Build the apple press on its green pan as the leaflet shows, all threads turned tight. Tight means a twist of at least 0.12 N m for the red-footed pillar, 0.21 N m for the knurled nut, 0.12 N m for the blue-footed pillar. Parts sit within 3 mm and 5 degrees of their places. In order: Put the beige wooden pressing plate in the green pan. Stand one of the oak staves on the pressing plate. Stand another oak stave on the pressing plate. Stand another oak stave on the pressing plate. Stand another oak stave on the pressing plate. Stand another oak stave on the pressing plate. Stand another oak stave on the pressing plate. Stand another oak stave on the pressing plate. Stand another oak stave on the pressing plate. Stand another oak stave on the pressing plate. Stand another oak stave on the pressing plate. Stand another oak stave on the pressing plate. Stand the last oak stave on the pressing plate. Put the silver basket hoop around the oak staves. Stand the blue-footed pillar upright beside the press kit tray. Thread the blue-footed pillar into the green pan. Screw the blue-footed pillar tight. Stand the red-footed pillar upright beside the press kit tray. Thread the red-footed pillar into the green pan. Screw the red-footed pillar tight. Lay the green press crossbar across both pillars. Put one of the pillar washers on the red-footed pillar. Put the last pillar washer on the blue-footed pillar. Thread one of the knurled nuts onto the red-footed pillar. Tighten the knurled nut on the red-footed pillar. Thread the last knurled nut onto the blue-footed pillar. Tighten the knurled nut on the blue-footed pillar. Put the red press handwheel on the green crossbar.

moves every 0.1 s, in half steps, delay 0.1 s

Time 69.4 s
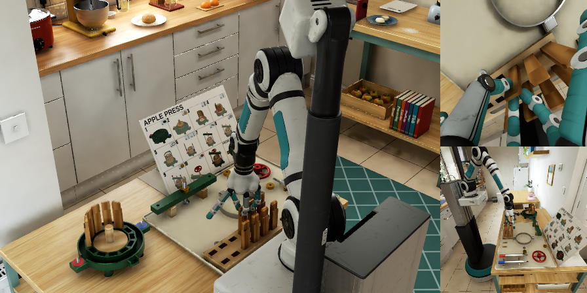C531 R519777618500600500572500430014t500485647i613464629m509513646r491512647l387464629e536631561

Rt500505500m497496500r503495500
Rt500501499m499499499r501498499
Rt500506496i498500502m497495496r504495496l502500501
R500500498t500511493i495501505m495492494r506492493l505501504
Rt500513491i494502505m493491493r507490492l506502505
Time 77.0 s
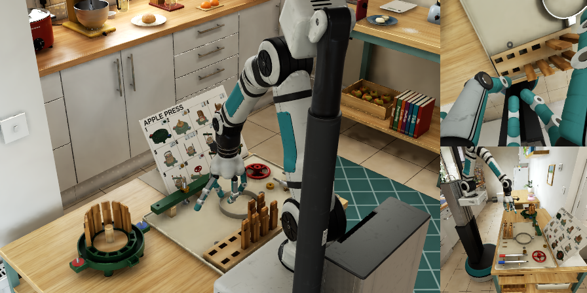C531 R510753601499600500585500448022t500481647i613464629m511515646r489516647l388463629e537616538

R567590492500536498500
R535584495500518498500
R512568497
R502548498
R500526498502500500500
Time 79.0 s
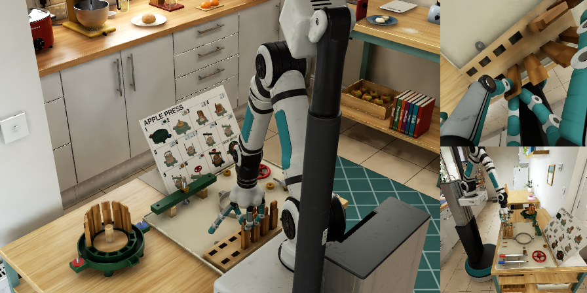C531 R521777600500600500572500430013t500486647i613464629m509512647r492511647l388463629e537625553

Rt500505500m497496500r504495500
Rt500502499m499499499r501498499
Rt500506496i498500502m497495497r504495496l501500501
Rt500511493i495501505m495492494r506491493l503501503
Rt500514491i494502505m493490493r507490492l506502505
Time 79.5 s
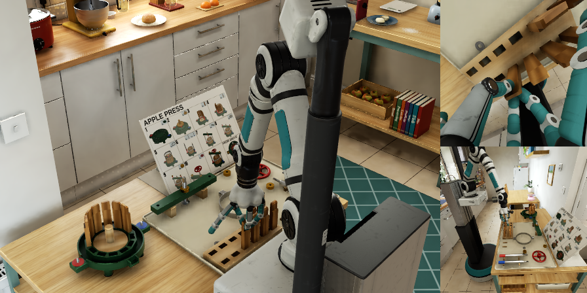C531 R521777600500600500572500430008t500489647i612464630m507510647r493509647l388463629e537625553

R500492498t500513492i494502505l506502505
R500478498t500513492i494502505r507489493l506502505
R502458498i494502505l506502505
R500438498i494502505l506502504
R482432496500476500500i494502504l506502504
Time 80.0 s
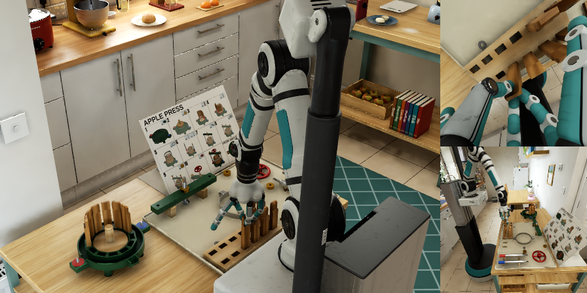C531 R521771600500600500572500430006t500490646i603467638m507510646r494509647l397466637e538622550

R452440494500438500500i497501502l506502504
R434456492500418500500l507502504
R436474492498422500500i497501502l507502504
R442484493498428500500l507502504
R446486493500430500500
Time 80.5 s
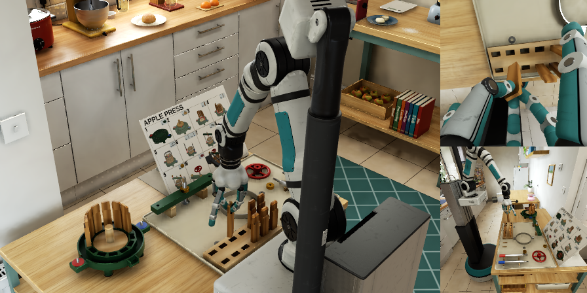C531 R508759598501600500598499481006t500490646i598468641m507510646r494509647l407469643e536617540

R447486491500432502500
R447488491500432502500
R446490493500432502500
R446490493500432500500
R446492493498432500500
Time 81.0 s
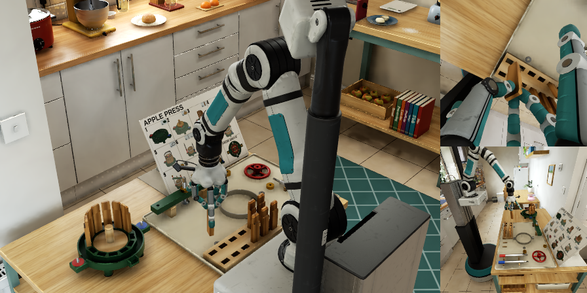C531 R492756597500600500590500544006t500490646i596469642m507510646r494509647l410470645e531618539

R446492493498434502500
R446492493500434502500
R449492491500434502500
R446492493500434502500
R446494493500434500500
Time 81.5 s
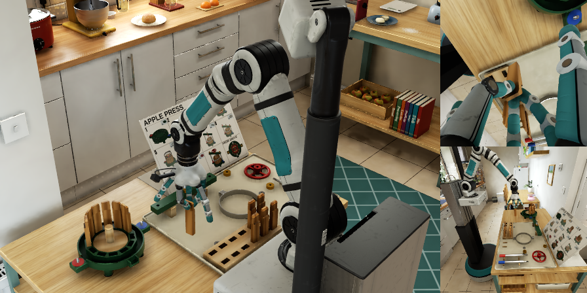C531 R477754595500600500546500589006t500490646i596469642m507510646r494509647l410470645e524620539

R446496493500434500500
R446496493500434502500
R446494493500436502500
R448496493500436502500t500512493r506488492l501501500
R446496493500436500500
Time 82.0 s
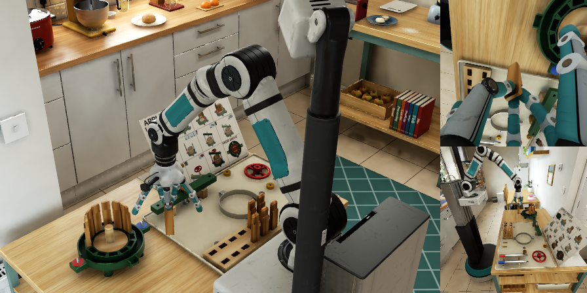C531 R462753593500600500486500599006t500489646i596469642m507510646r494509647l410470645e517623539

R446496493500436500500
R446496493500436502500
R448498493500436502500
R448498493500436500500
R446498493500436500500
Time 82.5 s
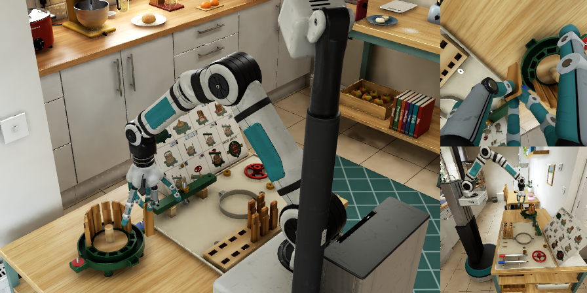C531 R447753591500600500432500574006t500489646i596469642m507510646r494509647l411471645e510627539

R446498493500438502500
R446500493500438502500
R448500493500438500500
R448500493500438500500
R446500493500438502500
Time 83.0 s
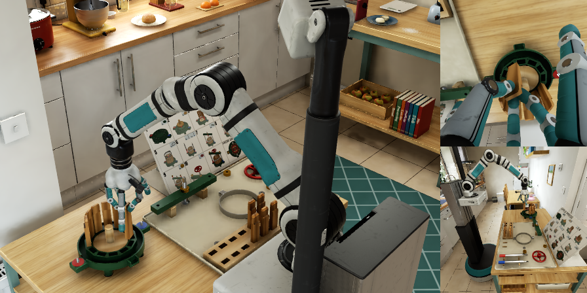C531 R431753589501600500403501523006t500489646i596469642m507510646r494509647l411471645e502634540

R446502493500438502500
R448504493500438502500
R448504493500438500500
R438510492500430500500
R425518491500416502500
